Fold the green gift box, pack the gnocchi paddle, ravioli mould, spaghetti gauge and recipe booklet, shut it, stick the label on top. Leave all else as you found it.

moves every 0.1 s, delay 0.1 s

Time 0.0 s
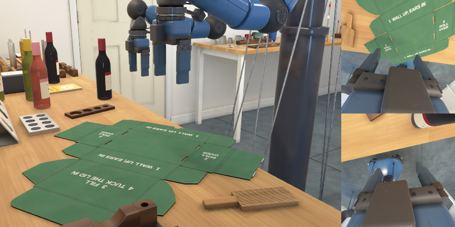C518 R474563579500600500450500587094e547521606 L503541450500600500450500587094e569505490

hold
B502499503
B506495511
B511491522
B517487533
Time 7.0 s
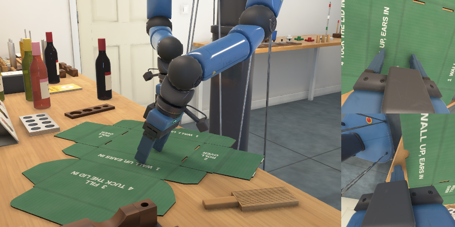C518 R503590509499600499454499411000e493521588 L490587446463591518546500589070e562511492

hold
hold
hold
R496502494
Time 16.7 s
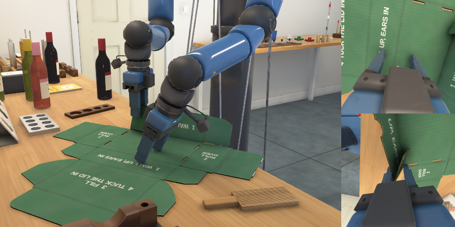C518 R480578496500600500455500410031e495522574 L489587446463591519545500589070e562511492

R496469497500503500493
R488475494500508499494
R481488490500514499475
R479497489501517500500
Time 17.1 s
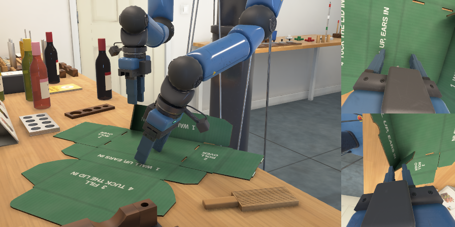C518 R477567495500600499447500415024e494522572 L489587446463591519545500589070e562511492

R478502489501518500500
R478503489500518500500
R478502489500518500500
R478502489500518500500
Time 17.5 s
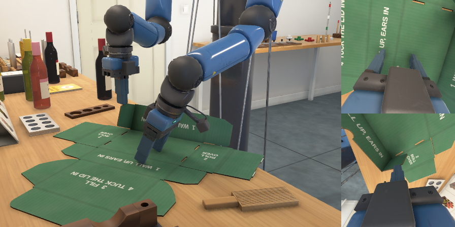C518 R468568491500600500426500433000e492522566 L489587446463591519545500589070e562511492

R479503489500517500500
R479504488500517501500
R479504487500518501500
R480505486500518500500
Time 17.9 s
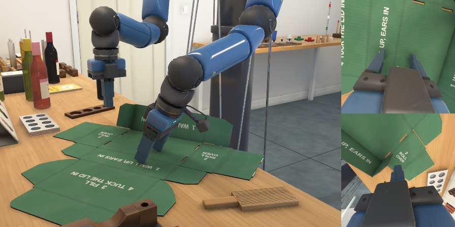C518 R458569486500600500410500455000e489521560 L489587446463591519545500589070e562511492

R480507486501517500500
R481509485501517500500
R482510484500518500500
R482511483500518500500
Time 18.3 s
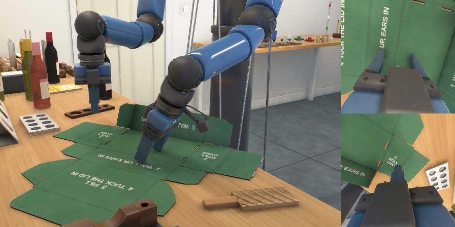C518 R450572480500600500402500482000e485519552 L489587446463591519545500589070e562511492

R483511483500517500500
R483512482500517500500
R483513482500518500500
R483512482500518500500
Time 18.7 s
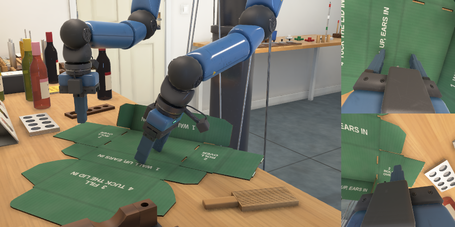C518 R443576473500600501400500509000e480516544 L489587446463591519545500589070e562511492

R483512482499517500500
R483513482499517500500
R484516484500516500500
R487523487500512500500
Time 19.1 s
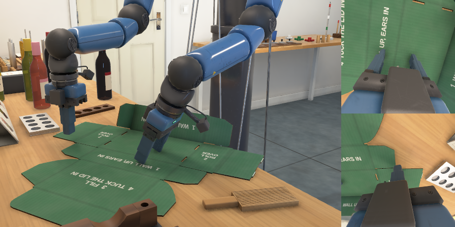C518 R435582466500600500407500536000e474511536 L489587446463591519545500589070e562511492

R492526491500508501500
R497517495
R499506498
hold
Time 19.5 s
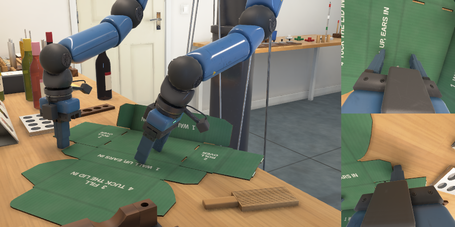C518 R433590463500600500411500545000e470506529 L489587446463591519545500589070e562511492

hold
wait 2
R500502498
R502502496
R505502494
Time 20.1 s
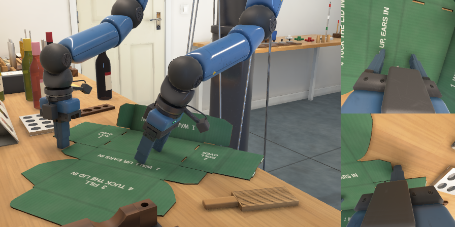C518 R433590463499600500411500545000e470506529 L489587446463591519545500589070e562511492

R506502493
R506501494
R505499495
R505495495
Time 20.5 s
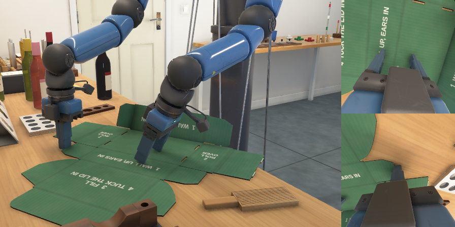C518 R434590462499600500411499545000e470506528 L489587446464591518545500589070e562511492

R506493495
R507492495
R507492494
R507493494
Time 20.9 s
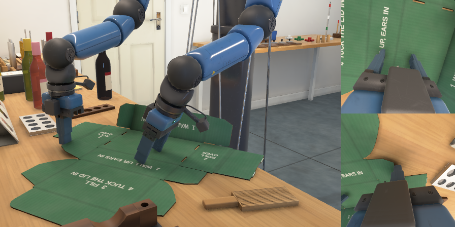C518 R435586462498600501411498545000e471507529 L489587446464591518545500589070e562511492

R508494494
R508496494 L501512502
R502502497
R495509500
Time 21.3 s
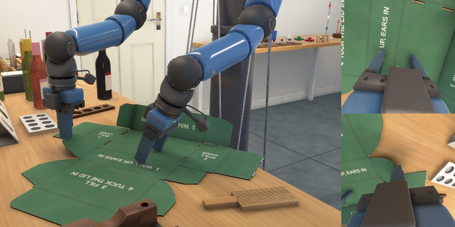C518 R436582461498600501411498545000e472508530 L489587446464591518545500589070e562511492

R493517501
R494521500
R499514498500500499500
R504505496
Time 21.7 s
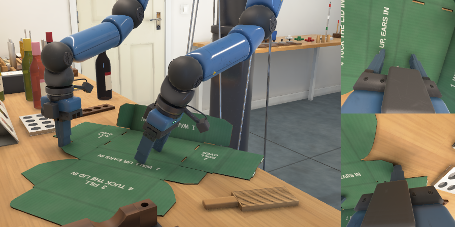C518 R434589462499600500410500545000e470506529 L489587446463591519545500589070e562511492

R506501495
R506500495
R506498495
R506495495
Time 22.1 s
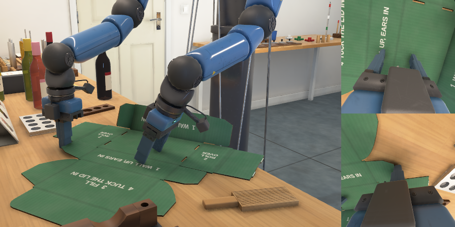C518 R434589462499600500411499545000e470506528 L489587446463591518545500589070e562511492

R507491495
R509489494
R511487493
R514486492
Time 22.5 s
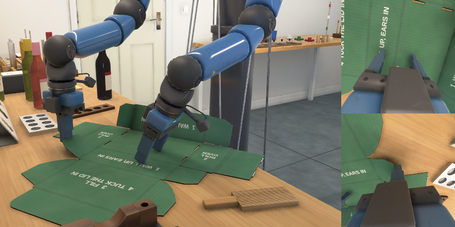C518 R436584461499600500411499545000e472507529 L489587446464591518545500589070e562511492

R517488490
R520490489
R523497487
R523502487
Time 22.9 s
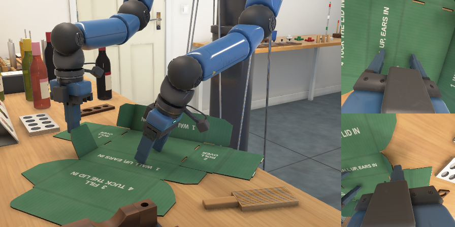C518 R443577458499600500411499545000e475508530 L489587446463591518545500589070e562511492

R522501487
R520503488
R518507489
R518511489
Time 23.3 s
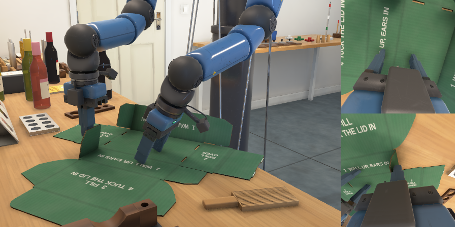C518 R453578453499600500411500545000e478507527 L489587446463591519545500589070e562511492

R516515491
R512517492
R509518494
R505517495
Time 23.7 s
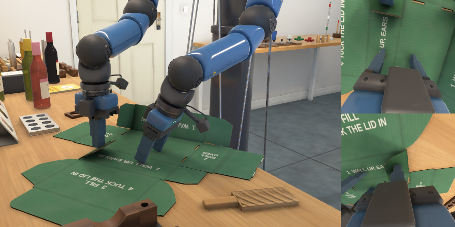C518 R459584449499600500411500545000e480506524 L489587446463591519545500589070e562511492

R502512497
hold
R496492500
R491479502
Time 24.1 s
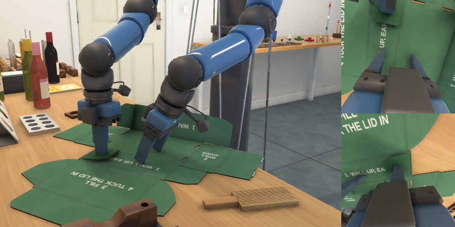C518 R460587449500600500411500545000e480504522 L489587446463591519545500589070e562511492

R489467503
R490462505499500500540
R495471512494500503540
R500483519488500506540
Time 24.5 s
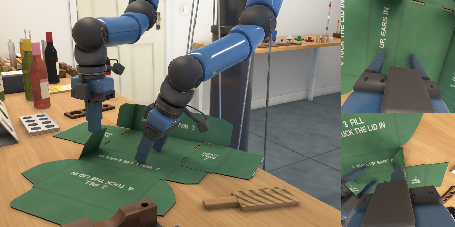C518 R457572451499600497411500545000e480508527 L489587446463591519545500589070e562511492

R503492523485500508540
R504498524485500508540
R505501524484500508540
R506503524485500508540
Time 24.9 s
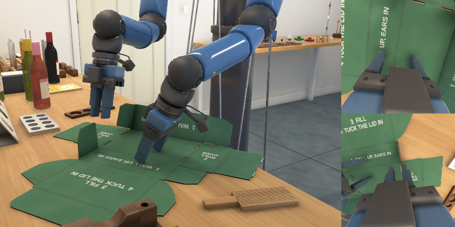C518 R459568462487596475411500545031e487518550 L489587446463591519545500589070e562511492

R508513525488500506540
R509524525492500504540
R509532523496500502528
R508534517
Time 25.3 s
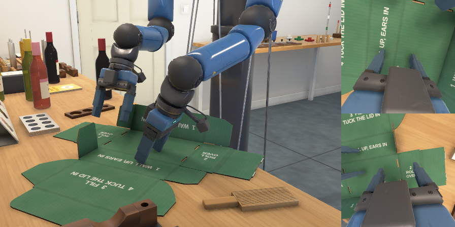C518 R463575474480589460411500545088e494522573 L489587446463591519545500589070e562511492

R501528503
R494520488
R491514482
R492514484 L502510503500501499497
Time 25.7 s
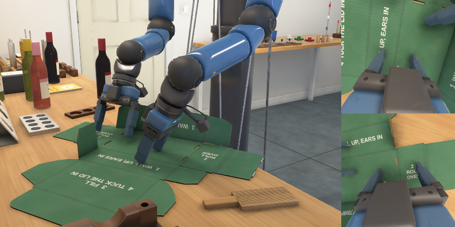C518 R462585474479589459411500545094e495522575 L489587446463591519545500589070e562511492

R495515490 L508496507498500496500
R498516497 L515479513497500493494
R499515501 L516461515496500493500
L519457516496500492500
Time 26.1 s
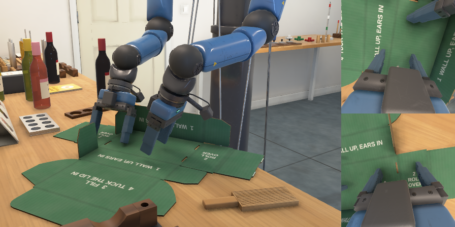C518 R461588470480589459411500545094e493522570 L494581450469594515545501589064e565514497

L525465517497499491500
L532474520497499491500
L539485523497500492500
L544495524498500493500
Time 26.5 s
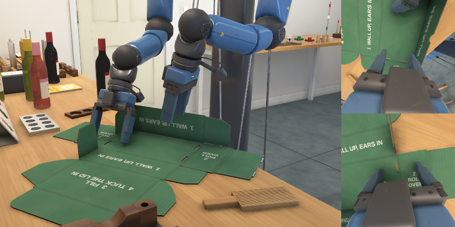C518 R461588470480589459411500545094e493522570 L507566459480598508544501590064e573519508

L546499524498500493500
L546499524498500493500
L546499524498500493500
L545501523497500493500
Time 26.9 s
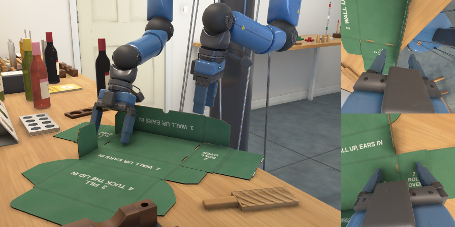C518 R461588470480589459411500545094e493522570 L528565471490599504544501590064e587522521

L543507522497500493500
L537516520498500494500
L523529512499500496500
L509536504
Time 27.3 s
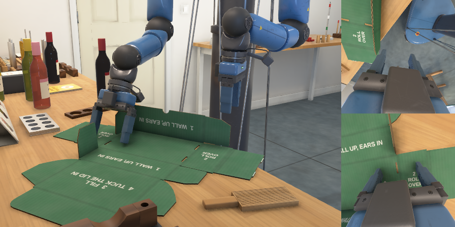C518 R461588470480589459411500545094e493522570 L546570481498600500544501590064e601521535

L501524499
hold
L498501498
hold
hold
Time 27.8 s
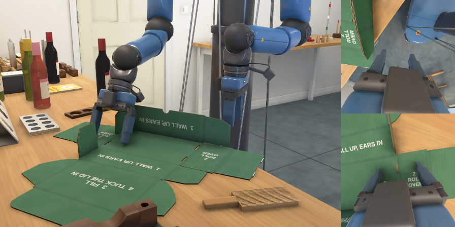C518 R461588470480589459411500545094e493522570 L547578481499600500544501590064e604520538

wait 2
L497501497
L497501496
hold
L498501498
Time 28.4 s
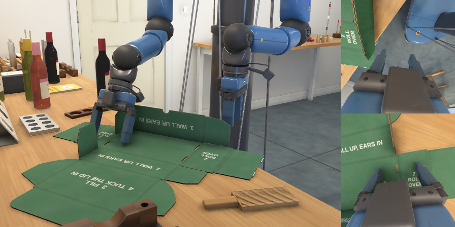C518 R461588470480589459411500545094e493522570 L547578481499600500544501590064e603520537

hold
hold
L502501483500501499500
L504501470
L499500469501501500500
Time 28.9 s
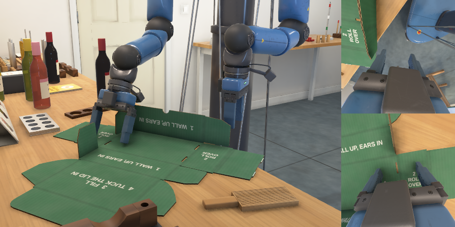C518 R461588470480589459411500545094e493522570 L548578476500600499545501589064e602520536

L492501474
L487501479
L484500482
L480500484
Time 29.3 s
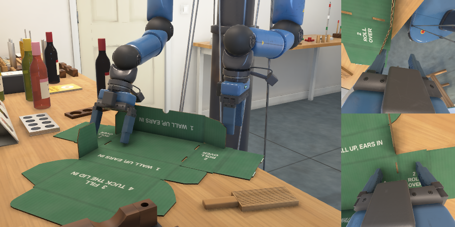C518 R461588470480589459411500545094e493522570 L544578466499600500546500589063e594522529

L477501487
L475501494
L475501500
L479501504
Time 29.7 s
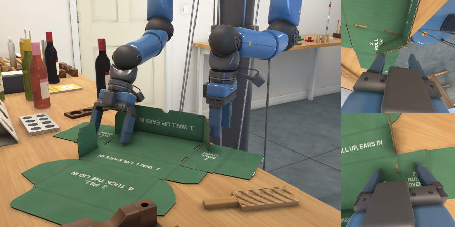C518 R461588470480589459411500545094e493522570 L534578463500600500546500589064e588522522

L483501507500500500462
L485501509
L485501509
L485501506
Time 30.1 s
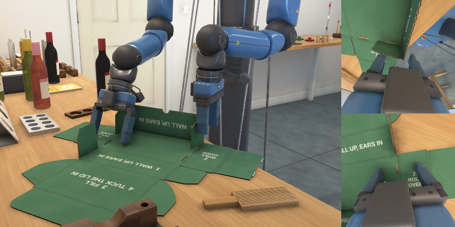C518 R461588470480589459411500545094e493522570 L527578467500600500546501589064e586522520

L486501504
L488501503
L490501502
L493501501
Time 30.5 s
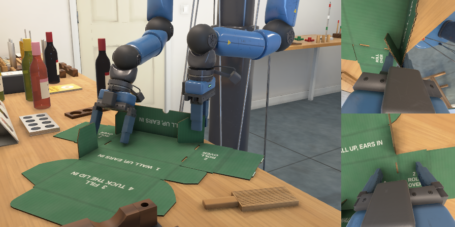C518 R461588470480589459411500545094e493522570 L523578469500600500546500589026e584522519

L496501499500500500490
hold
hold
hold
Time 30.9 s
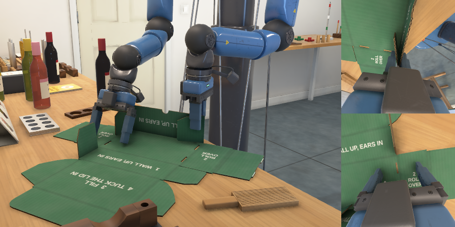C518 R461588470480589459411500545094e493522570 L522578470500600499546501589017e584522519

L498501498501500500513
hold
hold
hold
hold
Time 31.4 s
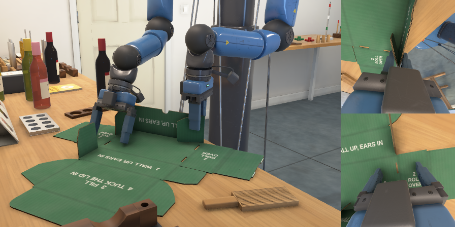C518 R461588470479589459411500545094e493522570 L521578470499600500546500589030e584522519

L499501498
L499491498
L499474498
L500470493500496500495
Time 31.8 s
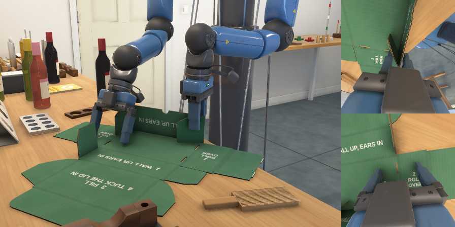C518 R461588470479589459411500545094e493522570 L521576470500600500546500589030e584522519

L503481486500488500500
L505493481500483499470
L505500479501483499500
L505503478501483500500
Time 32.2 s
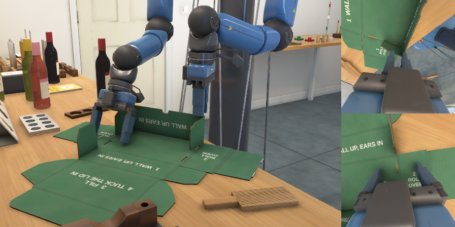C518 R461588470479589459411500545094e493522570 L523567465500600499531501595014e582521517

L505503479500482500500
L505503480500482499500
L505503480500483499500
L505503479500483500500
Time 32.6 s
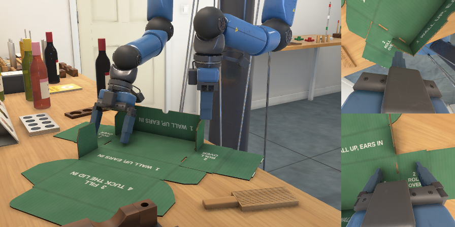C518 R461588470479589459411500545094e493522570 L526568456500600500504500600000e580521513

L504504478500482500500
L502504478500482500500
L502506478500483500500
L500508477500483500500
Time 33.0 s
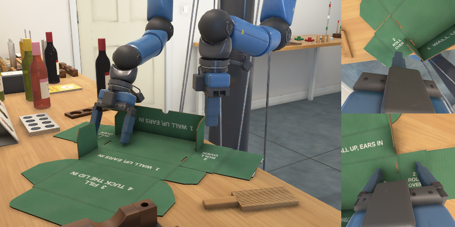C518 R461588470479589459411500545094e493522570 L528569448499600500477500597000e578520509

L499509477500482499500
L498510477500482499500
L496512476500483500500
L495512476500483500500
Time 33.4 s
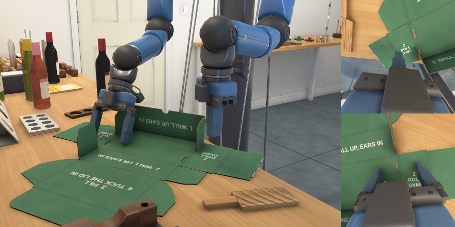C518 R461588470479589459411500545094e493522570 L528573438500600500451500587000e575518502

L495512476500482500500
L496512475500482500500
L496512475500483500500
L495513475500483500500
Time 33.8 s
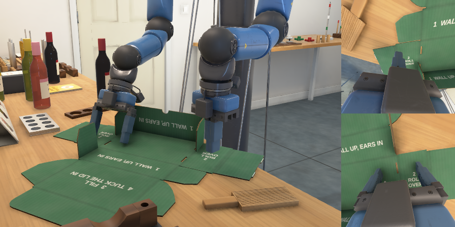C518 R461588470479589459411500545094e493522570 L527578428500600500429500571000e570514494

L495514476500483500500
L496518479500485500500
L497526485500489500500
L498524491500494500500
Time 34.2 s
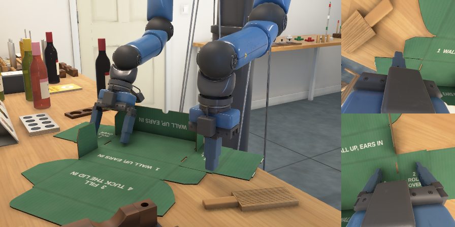C518 R461588470479589459411500545094e493522570 L525584418500600500414500550000e566509484

L498512496
hold
hold
hold
